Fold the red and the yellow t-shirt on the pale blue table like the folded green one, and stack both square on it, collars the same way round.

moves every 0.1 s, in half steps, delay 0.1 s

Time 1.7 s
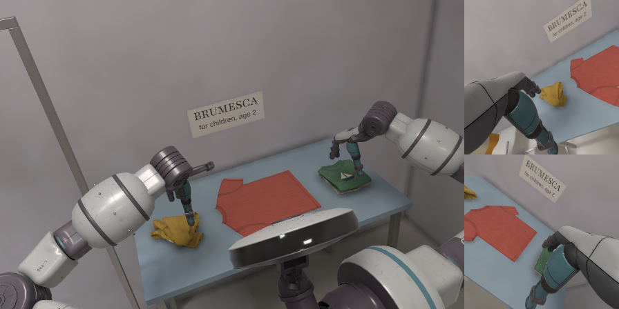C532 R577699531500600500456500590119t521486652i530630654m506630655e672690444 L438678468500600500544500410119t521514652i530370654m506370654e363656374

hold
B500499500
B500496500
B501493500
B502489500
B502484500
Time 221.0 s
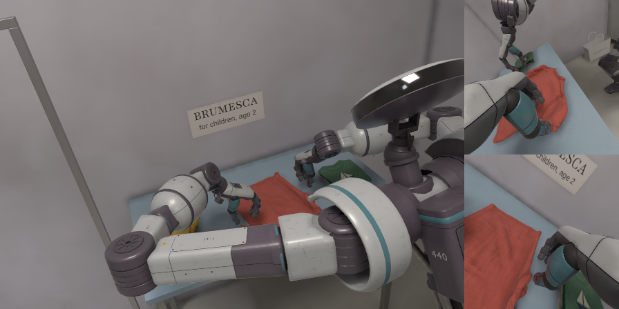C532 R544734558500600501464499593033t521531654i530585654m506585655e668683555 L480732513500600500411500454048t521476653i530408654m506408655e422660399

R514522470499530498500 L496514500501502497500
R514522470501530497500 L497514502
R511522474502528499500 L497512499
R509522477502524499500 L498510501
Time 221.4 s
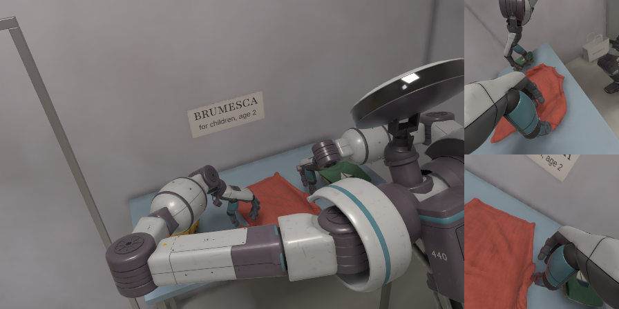C532 R547738552500600502486498599033t521531654i530585654m506585655e663688554 L480735514501600500411501455048t521476653i530408654m506408655e422662399

R507516481499518498500 L498508501
R506512487499512498500 L500506500500502500500
hold
R501502497502502499500 L500500500
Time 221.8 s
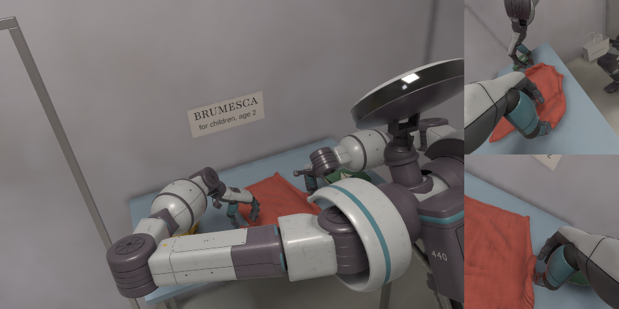C532 R548741549500600501498499600033t521531654i530585654m506585655e660692554 L479737513501600500410501456048t521476653i530408654m506408655e422662400

hold
hold
R501502502499496498500 L500504500t500498500i500501500m500502500
R505502504497494499500e513488501 L499508498t500497500m500501500
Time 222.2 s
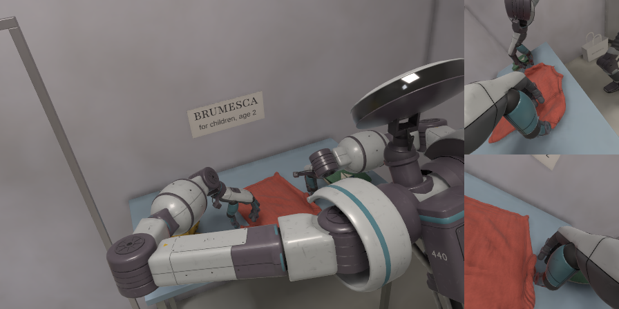C532 R548741548500600502498498600033t521531654i530585654m506585655e660692554 L479737514501600500410501456048t521476653i530408654m506408655e422662400

R509504503498490501500 L498514497t501490498i500505499m500503499
R512506504498484501500 L495518496t500499500i500502500m500501500
R512510504498480501500 L495522496t500495499i500504499m500503499e500500500
R510512505498478501500 L496524498t499504501i500499501m500500501
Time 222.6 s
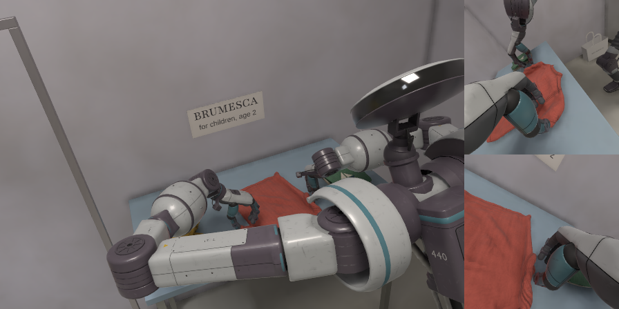C532 R550743549500600501489499599033t521531654i530585654m506585655e666690553 L479740513501600500410501455040t522471653i530411654m506410654e422663399

R509516503498480501500 L499526498
R506520501497484499500 L501528497
R503524501500490500500 L499528498
R498528501500496500500 L500528500
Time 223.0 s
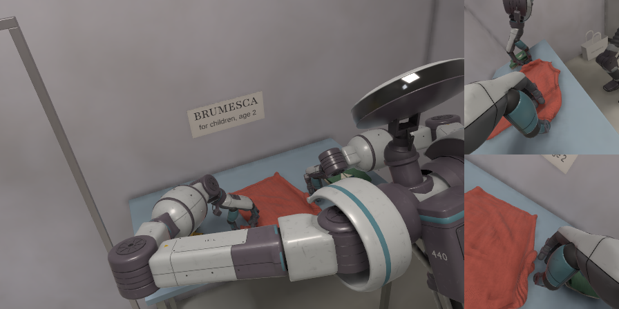C532 R551746550501600500476500597033t521531654i530585654m506585655e671689552 L478745513501600500410501455043t521473653i530410655m506410655e422665400

R497528499e499508498 L500528500
R494522499 L500524500
R491514497 L498518501
R487508494 L500512500
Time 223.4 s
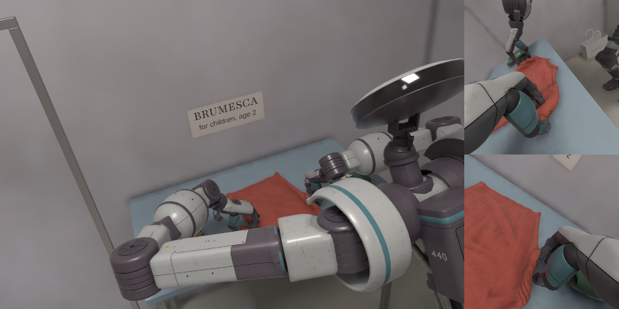C532 R551751550501600500475500597033t521531654i530585654m506585655e670691552 L478750513501600500410501456043t521473653i530410655m506410655e422667401

R487504494 L499506498
R488502496 L499504498m500500499
R492500498
hold
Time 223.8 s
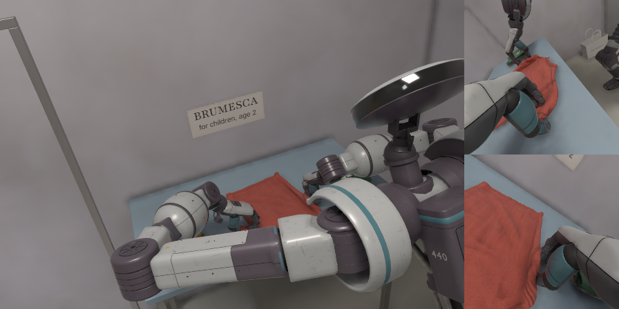C532 R548752548500600500475500597033t521531654i530585654m506585655e667692552 L478751513501600501410502455043t521474653i530410655m506410654e423667401

hold
hold
Rt500505500i500497500m500496500 L500502500t500496500i500504500m500503501
Rt500507500i500495500m500494500 L503502501t500495500i500506500m500504501
Lt500495500m500505500
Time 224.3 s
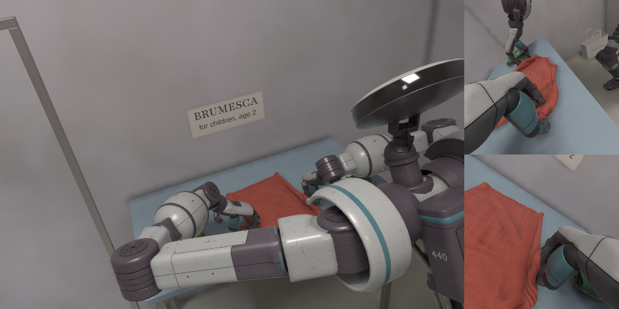C532 R548752548500600500475500597027t521535654i530582655m506582655e667692552 L479751513502600501410502455038t521471653i530413655m506412655e423667401

Rt500506500i500495500m500494500 L503504501t500496500i500506500m500506500
Rt500505500i500495500m500494500 Lt500496500i500506500m500506500
Rt500505500i500495500m500494500 L503504501t500496500i500506500m500505500
Rt500505500i500495500m500494500 Lt500496500i500507500m500505500
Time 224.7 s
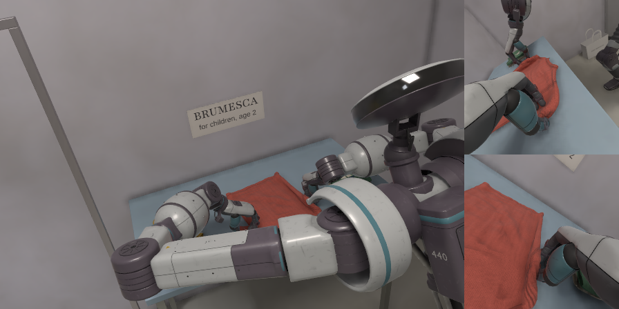C532 R548752548500600500475500597014t521541654i530576655m506574655e667692552 L479751513502600501410502455027t521466653i530419655m506419655e423667401

Rt500505500i500495500m500494500 L501504502t500496500i500507500m500505500
Rt500506500i500495500m500494500 L501504502t500496500i500507500m500505500
Rt500506500i500495500m500494500 Lt500495500i500507499m500505500
R500502500t500506500i500494500m500494500 L503504501t500495500i500507499m500505500
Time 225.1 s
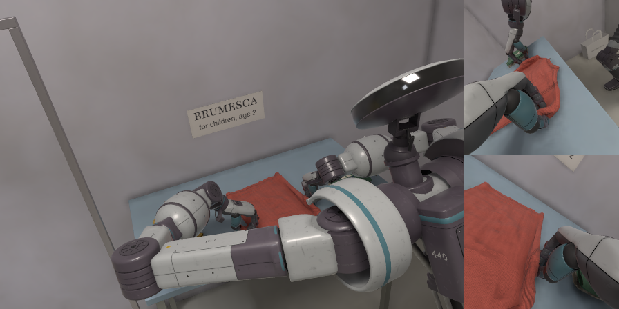C532 R548752548500600500475500597001t522548654i530571655m506567655e667692552 L480751513502600501410502455015t522461653i530427655m506425655e423667402

Rt500506500i500494500m500494500 Lt500495500i500507500m500505500
Rt500507499i500494499m500495499 L503504501t500495500i500505500m500505500
Ri500493499 Lt500495500i500506500m500505500
Rt500508497i500494498m500497498 L503504501t500495500i500507499m500505500
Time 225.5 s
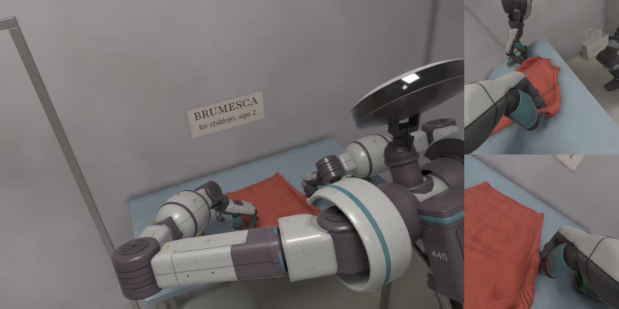C532 R548752548500600500475500597000t521552654i530566655m506562655e667692552 L480751514501600501411502455004t522456654i530433655m506431655e423667402

Rt502519493i499487495m501493497 Lt500494500m500505500
Rt504530486i498480490m501489494 Lt500493500m500505500
Rt505533485i498478490m501488494 Lt500497499i500503499m500506500
Ri496480490 L500506500t500490497i500508498m500503499
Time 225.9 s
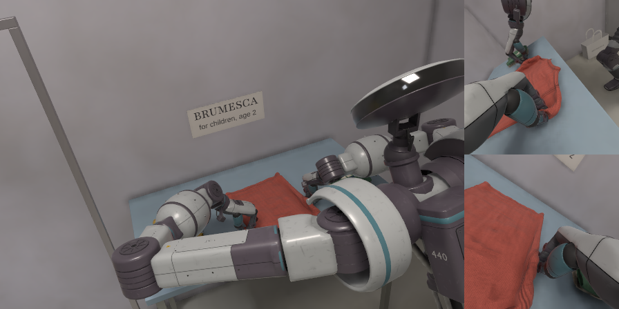C532 R548752548500600500475500597000t521557652i535561654m506560654e667692552 L480751514501600500411501455000t521455655i530435656m506436655e423667402

Rt504529486i493484492 Lt502477492i499516494m500506496
Ri495482491 Lt504465486i498523490m501509494
Lt504461483i498525488m501510494
hold
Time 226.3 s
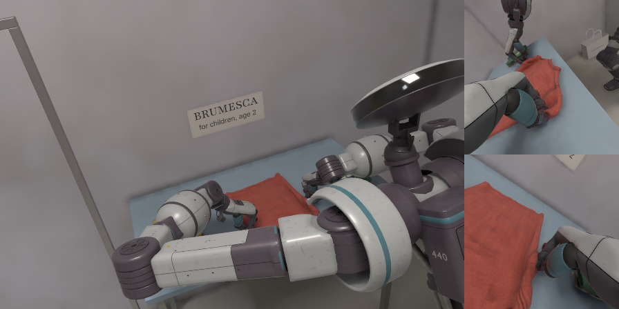C532 R548752548500600500475500597000t519558652i531563654m505560655e667692552 L480751514501600500411501455000t521454654i531437655m506439653e423667402

Li497524489
Ri499479490
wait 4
R503500501 L498504501
R507500503 L497504499
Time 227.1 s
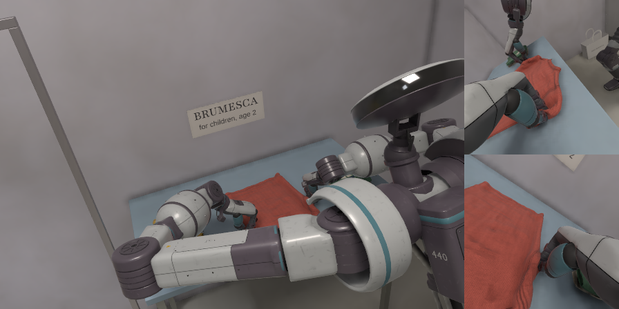C532 R548752548500600500475500597000t518558652i529564655m505561655e668692552 L480751514501600500410501455000t521454654i530436655m506439653e423667402

R512500504 L494502499
R517500504 L492502498
R520500506 L489500498e498492494
R523500506 L488498496
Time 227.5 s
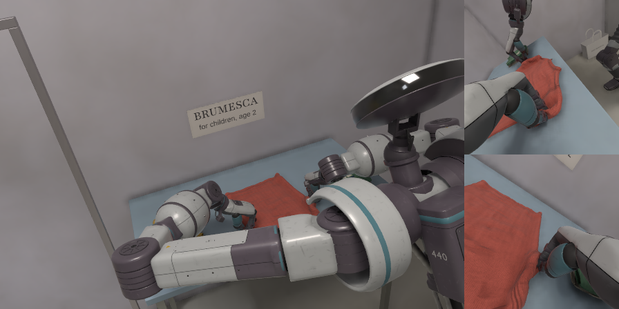C532 R551752549500600500475500597000t518558652i529564655m505561655e671692551 L479751513501600500410501456000t521454654i530436655m506439653e423667402

R525500505 L488496496
R524502504e527488494 L488496496
R523500506 L489496498
R520500506 L492496498
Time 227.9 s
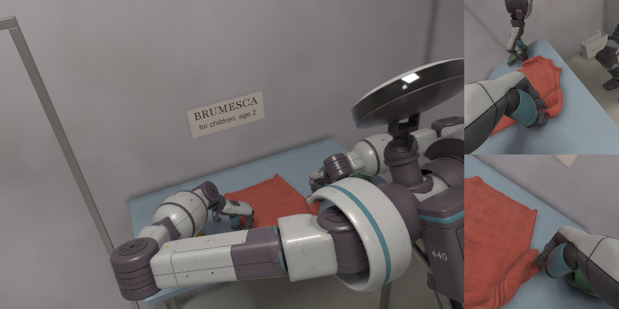C532 R556752550500600500475500597000t518558652i529564655m505561655e676690550 L477750513501600500410501455000t521454654i530436655m506439653e422666400

R517500504 L494498499
R511500502 L496498498
L497500499
hold
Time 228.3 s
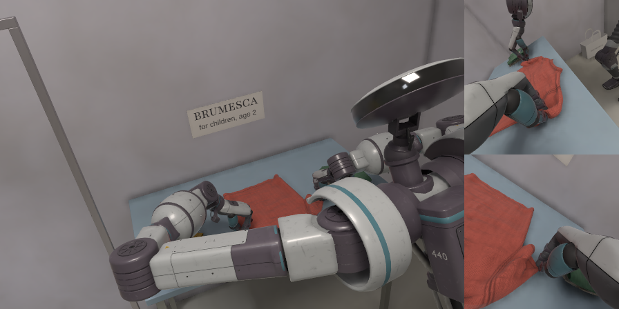C532 R559752551500600500475500597000t518558652i529564655m505561655e679689549 L476750512501600500410501456000t521454654i530436655m506439653e422666400

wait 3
R501500497 L497500499
R501500494500498500500 L494500502500502500500
R502500489500494500500 L488500503500504500500
R505500485500492500500 L483498504500506500500
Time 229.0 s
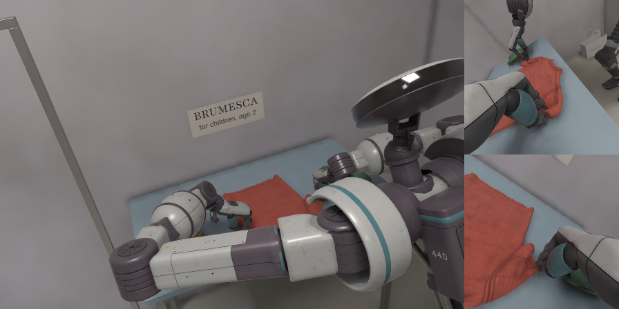C532 R559752550500600500475500597000t518558652i529564655m505561655e680689549 L475750512501600500410501456000t521454654i530436655m506439653e422666400

R507498481500492500500 L479498504500508500500
R507498481500492500500 L477498505500510500500
R507498481500492500500 L477500505500508500500
R505500482500494500500 L479500504500508500500
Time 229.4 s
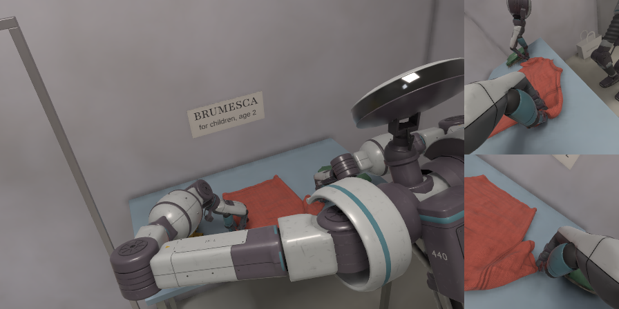C532 R560751547500600500469500595000t518558652i529564655m505561655e682689548 L471750513502600501408502462000t521454654i530436655m506439653e423666401

R504500488500494500500 L485500503
R502500492 L491500504498504501500
hold
Rt503493501i501501500m500504500 L498500501
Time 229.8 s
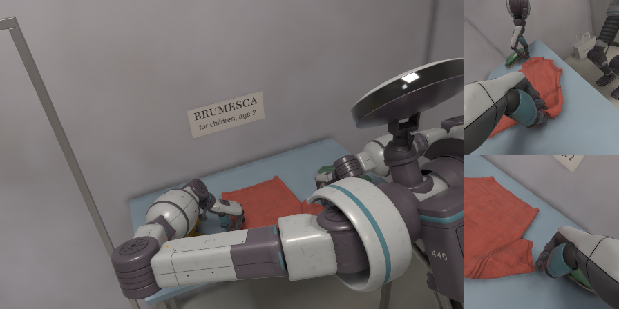C532 R561751544500600500466500594000t518558652i529564655m505561655e683689547 L468750514501600500406501465000t521454654i530436655m506439653e423667403

R500500500i502501500
Rt502493501i502501501m499504501
Rt502500499i501497499m499502500
R500498500t501500499i500498499
